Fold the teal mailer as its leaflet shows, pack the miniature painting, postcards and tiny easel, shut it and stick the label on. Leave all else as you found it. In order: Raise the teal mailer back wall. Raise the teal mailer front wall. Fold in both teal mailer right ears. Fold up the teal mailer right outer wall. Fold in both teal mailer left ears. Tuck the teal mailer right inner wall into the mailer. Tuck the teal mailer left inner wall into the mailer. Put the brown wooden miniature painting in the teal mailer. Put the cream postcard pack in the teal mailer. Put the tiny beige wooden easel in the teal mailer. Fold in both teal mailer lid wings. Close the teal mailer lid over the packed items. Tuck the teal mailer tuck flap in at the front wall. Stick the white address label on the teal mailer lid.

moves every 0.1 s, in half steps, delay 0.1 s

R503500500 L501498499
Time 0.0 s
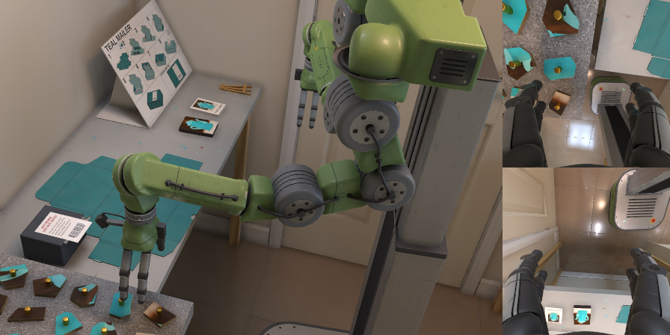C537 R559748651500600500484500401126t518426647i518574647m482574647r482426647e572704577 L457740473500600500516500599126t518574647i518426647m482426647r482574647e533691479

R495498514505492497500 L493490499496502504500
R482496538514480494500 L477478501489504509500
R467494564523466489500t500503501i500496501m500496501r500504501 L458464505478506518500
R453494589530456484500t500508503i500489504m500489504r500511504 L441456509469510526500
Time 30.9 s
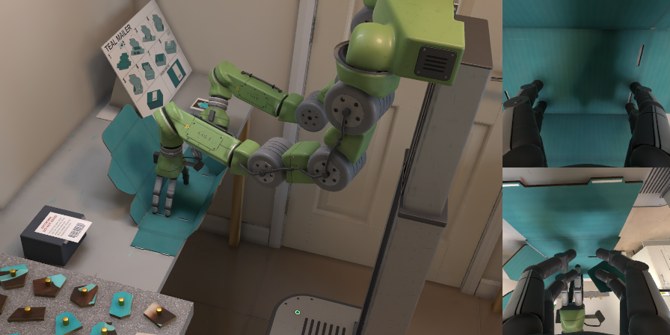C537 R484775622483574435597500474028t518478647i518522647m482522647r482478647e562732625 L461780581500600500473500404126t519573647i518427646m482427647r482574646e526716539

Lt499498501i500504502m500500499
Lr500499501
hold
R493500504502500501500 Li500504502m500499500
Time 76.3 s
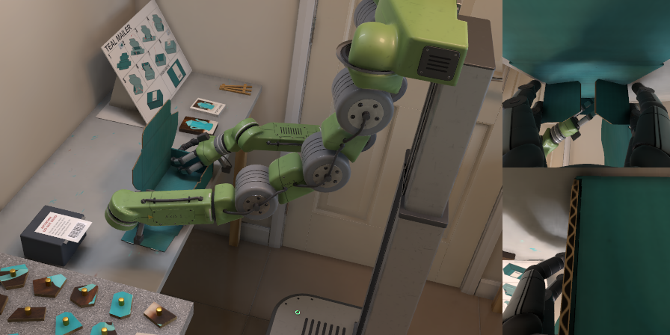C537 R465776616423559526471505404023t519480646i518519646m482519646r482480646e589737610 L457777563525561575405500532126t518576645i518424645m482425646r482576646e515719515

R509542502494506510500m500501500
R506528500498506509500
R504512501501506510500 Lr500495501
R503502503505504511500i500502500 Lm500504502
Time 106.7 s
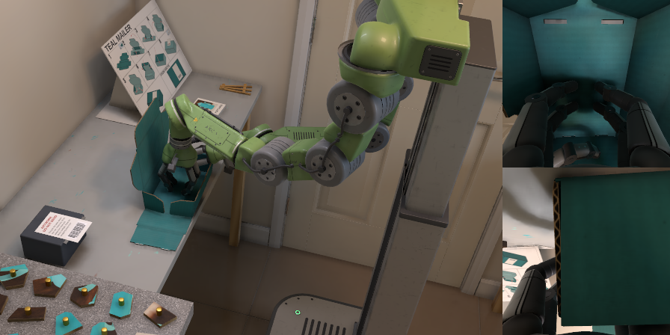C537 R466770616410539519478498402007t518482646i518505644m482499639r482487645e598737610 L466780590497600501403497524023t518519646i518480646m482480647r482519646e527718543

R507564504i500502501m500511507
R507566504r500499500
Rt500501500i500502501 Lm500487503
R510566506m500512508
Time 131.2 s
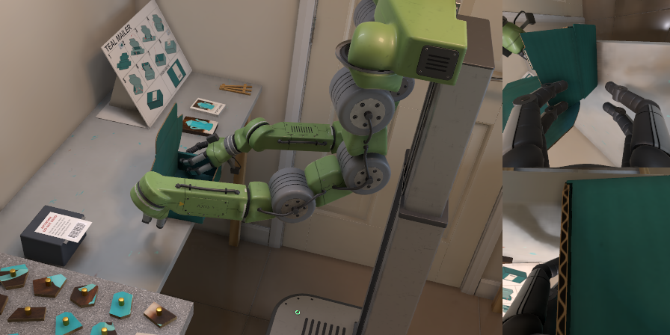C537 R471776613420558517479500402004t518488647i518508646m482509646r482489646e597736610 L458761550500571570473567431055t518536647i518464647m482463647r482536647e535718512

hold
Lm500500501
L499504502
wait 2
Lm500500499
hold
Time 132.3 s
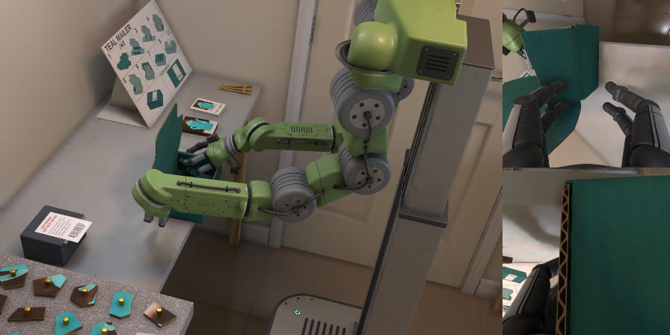C537 R471776613420558517479500402003t518489646i518508645m482508646r482489646e597736610 L459762552500573569478567429055t518536647i518465647m482463646r482536647e536718513

L508504543488494495500
L506510538485496500500i500494501
L505514532485498504500t500501500i500493501m500499500r500501500
L503516524481500505500i500492501
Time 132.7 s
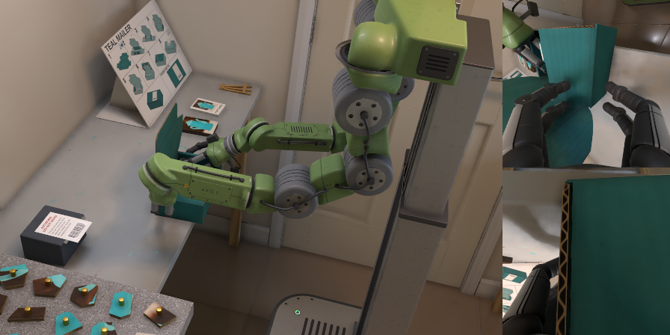C537 R471776613420558517479500402003t518489646i518508645m482508646r482490646e597736610 L461763561500578562485562423052t518536647i518468646m482464646r482536647e538718516

L501518518477500506500t500500499m500501500r500499500
L500518515471500508500t500499500i500496501m500501500r500499500
L501516512467500507500t500498500i500502500m500502500r500497500
L501516510463500508500t500493499i500511499m500509499r500491499
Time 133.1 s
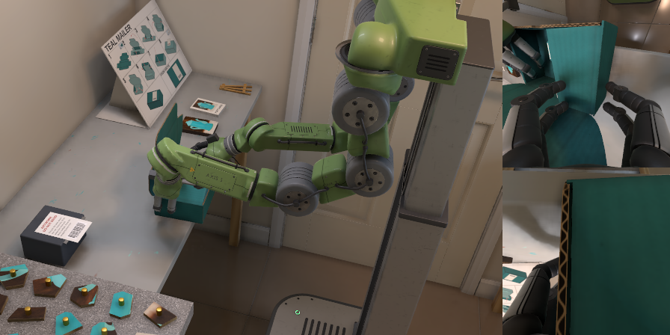C537 R471776613420558517479500402003t518489646i518508645m482508646r482490646e597736610 L462767564495589545481544412059t518536647i518461647m482464646r482535647e539718520

L499518511463500508500t500488498i500520497m500517497r500483497
L498518509465500508500t500485497i500525495m500521495r500479495
L500520506471500506500t500503501i500499501m500496501r500505501
L500522506476500505500t500508502i500492502r500510502
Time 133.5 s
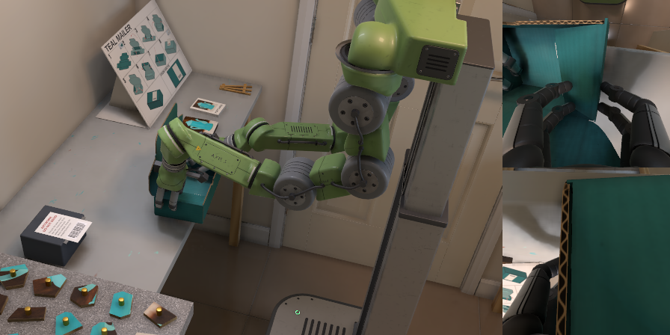C537 R471776613420558517479500402003t518489646i518508645m482508646r482490646e597736610 L462770565490597520480518404033t518525645i518476645m482481643r482524645e539718524

L500526506480500503500t500507502i500491503m500489503r500509502
L498524501484500502500t500501501i500496502m500496501r500503501
L497520497488500501500t500497499i500504499m500503499r500496499
L497518497492502502500t500493498i500511498m500509498r500489498
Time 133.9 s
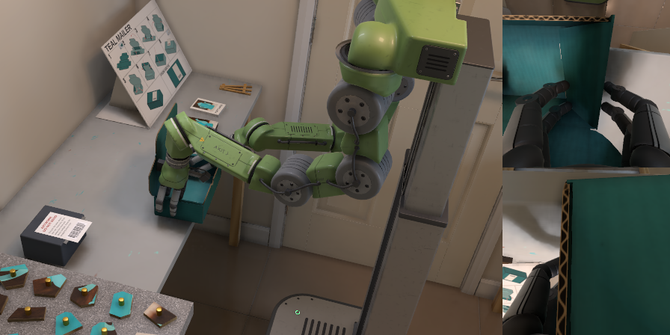C537 R471776613420558517479500402003t518489646i518508645m482508646r482490646e597736610 L462774566487599508480505402050t518532647i518466647m482470646r482533647e538718526

L499518496494502502500t500493498i500511498m500510498
L498516494494500502500i500509498m500508499r500492498
L498512494492500502500t500496499i500508498m500506499r500494499
L497510497492500500500t500496500i500507499m500505500
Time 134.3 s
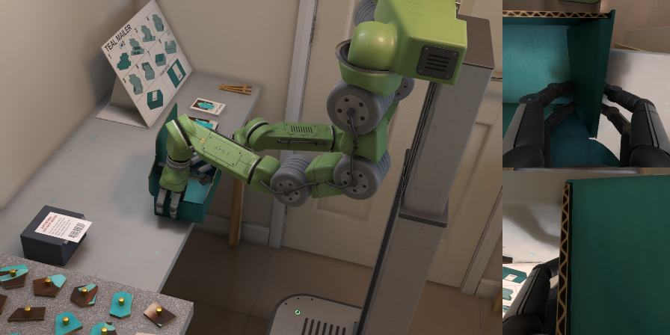C537 R471776613420558517479500402003t518489646i518508645m482508646r482490646e597736610 L462777565486599503479500402035t518525645i518475646m482478645r482523645e538719527

L497508497490500501500m500504500r500496500
L497506497490500503500t500496500i500506499m500505499r500495499
L499508496490500503500t500495500i500508499m500507499r500493499
L498508494492500500500t500495499i500509498m500508498r500492498
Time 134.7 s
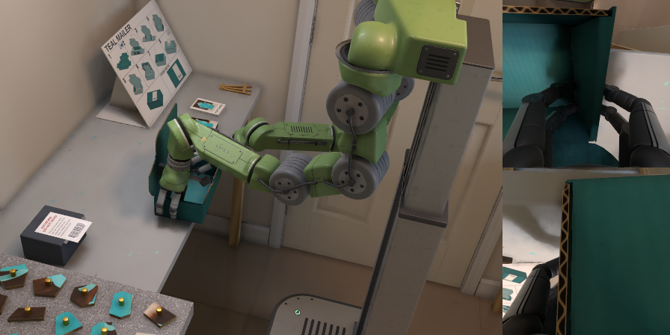C537 R471776613420558517479500402003t518489646i518508645m482508646r482490646e597736610 L462778564485599497479494402027t518521645i518478645m482481645r482520645e538719528

L496510495t500496499i500511498m500509498r500491498
L497512497497500497500t500496498i500512497m500510497r500490497
L497512497499498496500t500495498i500512497m500511497r500489496
L496514495498498494500t500494497i500513496m500511496r500487495
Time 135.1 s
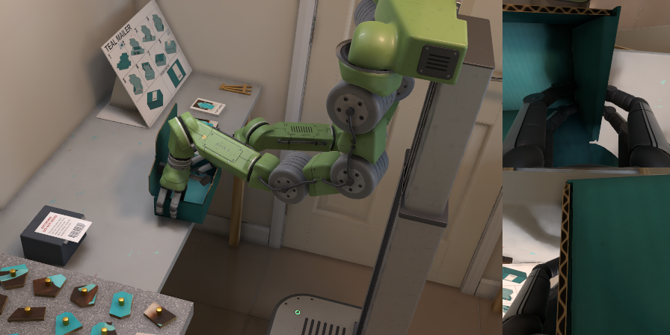C537 R471776613420558517479500402003t518489646i518508645m482508646r482490646e596736610 L462778564485599493480490403023t518519645i518480645m482483644r482519645e537719529

R505530505 L497514490t500493497i500513496m500512496r500486495
R505528505 L497514488497500497500t500492497i500515495m500514495r500485494
R505522505 L497514488495500497500t500492497i500516494m500516495r500485494
R505512505 L497514488491500498500t500492497i500518494m500517494r500484494
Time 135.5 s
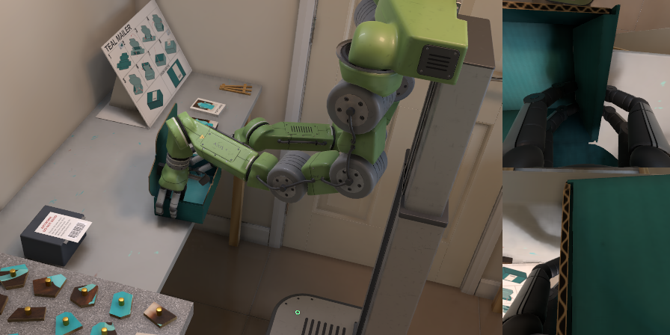C537 R471776613420558517479500402003t518489646i518508645m482509646r482490646e596736610 L462778564487599494480491402021t518518644i518480645m482482644r482518644e536719529

R505504505 L497514488t500491497i500519493m500518494r500483494
R503502503 L495512491494500500500t500492497m500517494r500484494
R497500505502502506500 L490510494t500493497i500515494r500485494
R490500507 L484506502t500490496i500515494m500517494r500482493
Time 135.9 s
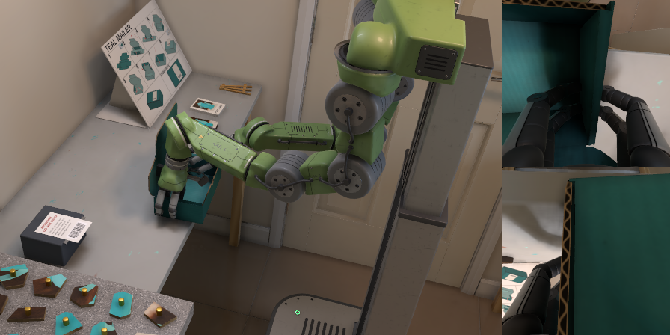C537 R471776613420558518478500402003t519490646i518508645m482508646r482490646e597736610 L461779562487599489480487403005t518511642i518490642m482490641r482511642e535718530

R482500509502502506500 L476506505499502498500t500490497i500516494m500518494r500482493
R475500509502504506500 L469506507500504500500t500489496i500517493m500519492r500481492
R472500510502504506500 L462506506500504500500t500489495i500519492m500521491r500480491
R470500511502504506500 L460508507499504498500t500488494i500520490m500522489r500479489
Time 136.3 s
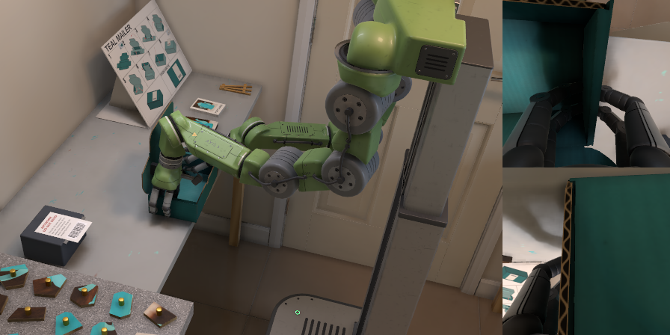C537 R466776615421558520475500403003t519490646i518508645m482509646r482490646e592736610 L455779564486598490478487403004t518510643i518490643m482490643r482510642e530717533

R470500511502504506500 L461508509499506498500t500487494i500521490m500523489r500478489
R474500509502504506500 L465508508t500486493i500522489m500524488r500477488
R477500508 L472508506500502500500t500485492i500523488m500525487r500475487
R485500506502502506500 L480508502500502500500t500484492i500523487m500526486r500474486
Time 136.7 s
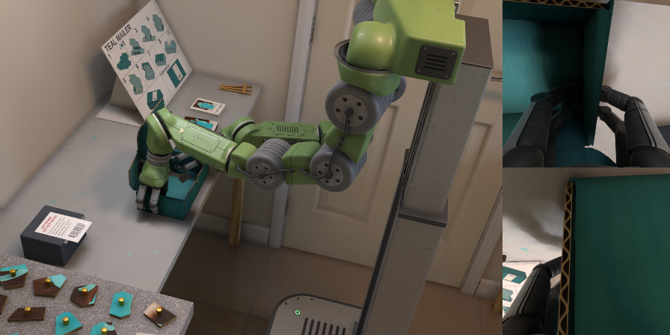C537 R461776617422558523472500404002t519490646i518508645m482508646r482490646e587736609 L448779566487599490475487404004t518510643i518491643m482491642r482510642e524714536

R493500504 L487506499500502500500t500483491i500524486r500473485
Li500525485m500527484r500472484
Lt500482490i500526484m500529483
Li500527484r500471483
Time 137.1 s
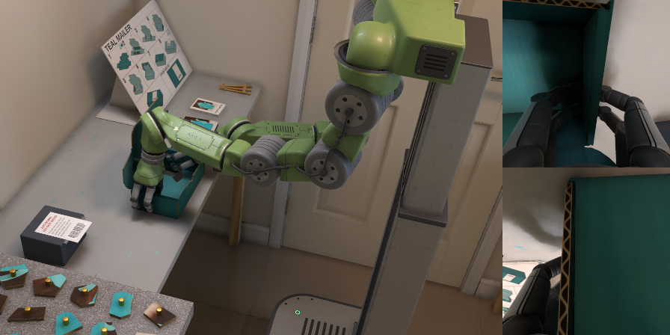C537 R459776618422558524471500404003t519490646i518508645m482509646r482490646e584736609 L445779567486599490473487404003t518510643i518491643m482491642r482510642e521713537

Lt500481489i500528483m500530482r500470482
L500500500500500500500t500480488i500529482m500531481r500469481
Lt500479488i500530481m500532480r500468480
hold
hold
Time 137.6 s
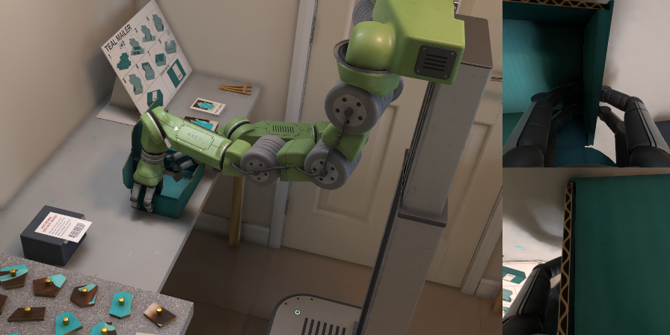C537 R459776618422558524471500404002t519490646i518508645m482508646r482490646e584736609 L445779567486599490473487405003t518510643i518491643m482491642r482510642e521713537

L502498499
R501502502
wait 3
L501504498502502501500t500489495i500516492m500517492r500482492
L501508496507502504500t500499500i500501500m500501500r500499500
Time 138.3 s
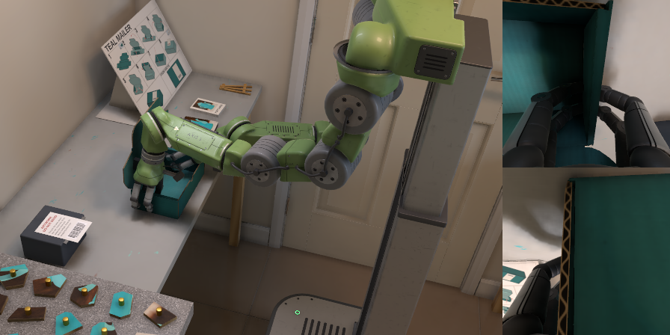C537 R458776618422557524471500404002t519490646i518508645m482508646r482490646e584736609 L445779567486599491473487404003t518510643i518491643m482491642r482510642e522713537

L500508494510502507500t500501500i500499500m500499500r500501500
L501506496511502511500t500502500i500499500m500499500r500501500
L501502496514502521500t500503500i500499500m500499500r500502500
L503496495516502529500t500503500i500499500m500499500r500502500
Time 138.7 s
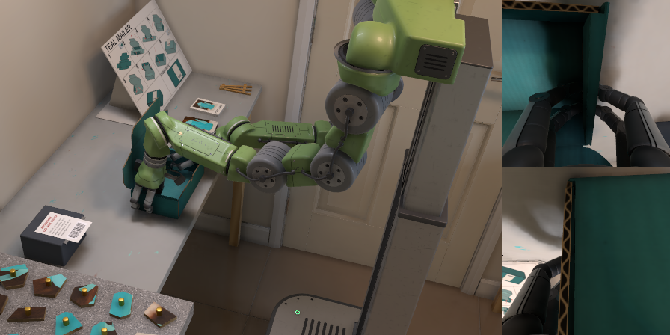C537 R458776618422558524471500404002t519490646i518508645m482508646r482490646e584736609 L445779567480598498472492404007t518511643i518488643m482488643r482512643e526716533

L505494495515502533500i500498500m500498499r500503500
L503492497516502535500m500500499r500501500
L502492499515502537500
L503492497515502537500t500499500i500501500
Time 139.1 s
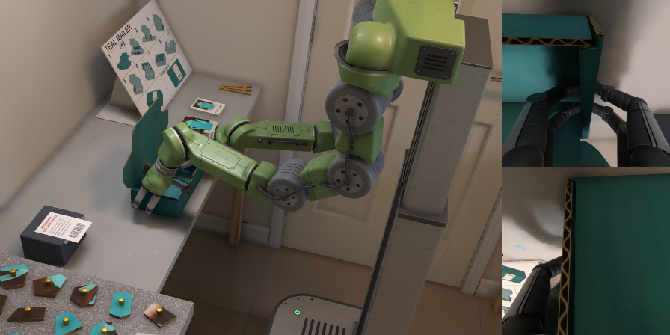C537 R458776618421557524471500404002t519490646i518508645m482508646r482490646e584736609 L445778567459591509472497404013t518514643i518486643m482486643r482514643e539724526

L503494497515502537500m500502499
L503496497512500536500t500506503i500494503m500494503r500506503
L504496499512500536500i500494503
L506498500512500536500t500503503i500494503m500493503r500503503
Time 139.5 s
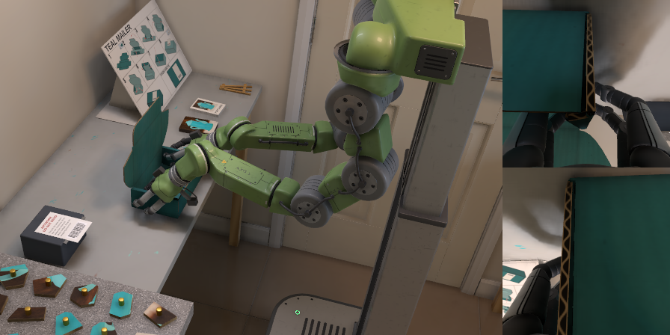C537 R458776618421557524471500404002t519490646i518508645m482508646r482490646e584736609 L444776566436575518472499404014t518515644i518484644m482485644r482515644e553729520

L506498500511502530500t500498500i500502500m500502500r500498500
L504498501509502525500t500493498i500511497m500510497r500490497
Lt500496500i500504500m500504500r500497500
L502502499t500497501i500503501m500502501r500498501
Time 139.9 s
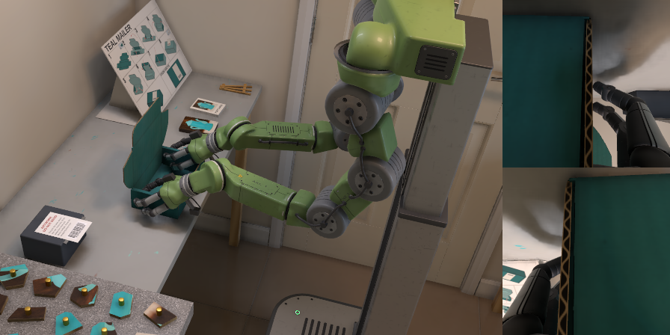C537 R458776618421557524471500404002t519490646i518508645m482508646r482490646e584736609 L445775566422558524471500404017t518516646i518483646m482483645r482516645e561732515

L501506498t500498501i500496501m500496502r500499502
L501508498t500496501r500497501
L501510498t500495500i500497500r500496500
L501514498t500495500r500495500
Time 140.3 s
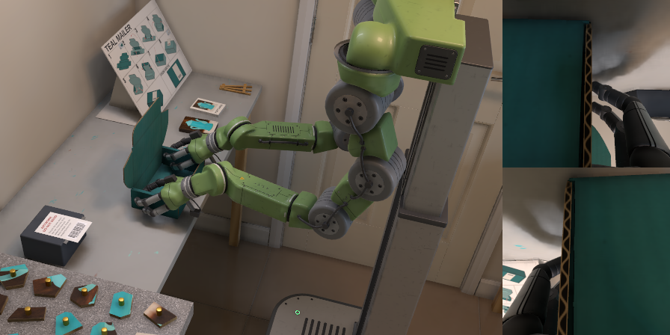C537 R458776618421557524471500404002t519490646i518508645m482508646r482490646e584736609 L445775567421557524471500404013t518512647i518483646m482483646r482513647e562732515

L499518498t500495500r500495500
L501524498t500499500r500495500
L501530498501500504500t500498499i500501500m500502499r500498499
L501534496t500493496i500509497m500510496r500491495
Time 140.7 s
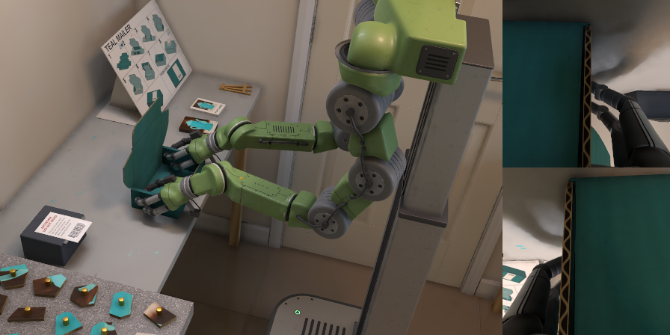C537 R459776618421557524471500404002t519490646i518508645m482508646r482490646e584736609 L445776566422558524471500404011t518508647i518482646m482482647r482508647e561732515

L501542496t500487494i500517494m500518493r500483491
Rt499529481i501461470m501460470r501541470 L501548496t500485492i500520491m500520491r500480489
L501552496i500517493m500519492
L500556494
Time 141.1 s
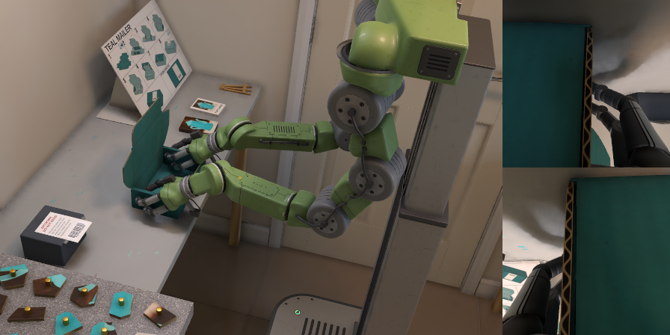C537 R459776618422557524470500404002t518490646i518508645m482508646r482490646e584736609 L445777567423559525470501405004t518507646i518487645m482486645r482507646e560732516

hold
hold
hold
R496500499t500516492i500478488m500478488r500523488 L504544493t500493497i500508497m500509497r500490496
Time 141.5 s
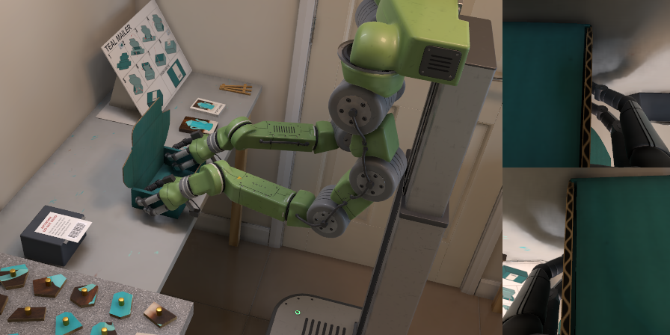C537 R460776618422558525470500405002t518490646i518508645m482508646r482489646e584736609 L445777567424559526469501405004t518507646i518487645m482487645r482507646e559732516

R499498498t500499500i500499500m500499500r500501500 L506532492t499500500i500501500m500500501r500499500
R503494497i500501500m500501500r500499500 L509514493t500501500i500499500m500499500r500501500
R506488498501498502500r500501500 L510494493500496508500t500499500r500499500
R506476500495498491500t500501499r500501499 L509476493497496497500t501500499m500500499r500500499
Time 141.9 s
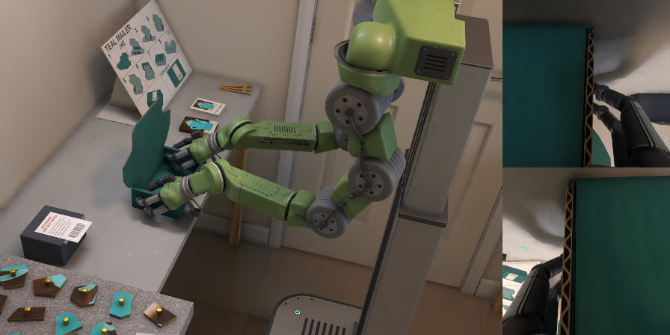C537 R460776618422558524470500404007t518487647i518510646m482510646r482486647e585736609 L445776567424560525470501405007t517509647i518486645m482485646r482509646e561732515

R506464500492500479500r500502499 L503460497493496483500t500499499m500501499r500499499
R504460501492500473500t500495499i500506499m500507499r500495499 L500456500491500474500t500506500i500495500m500495500r500506500
R502462499491500469500t500496500i500505500m500505500r500496500 L498462501489500470500i500496500m500496500
R500464500490500465500t500491500i500511500m500511500r500491500 L498466501488500466500t501511500i500490500m500490500r500511500
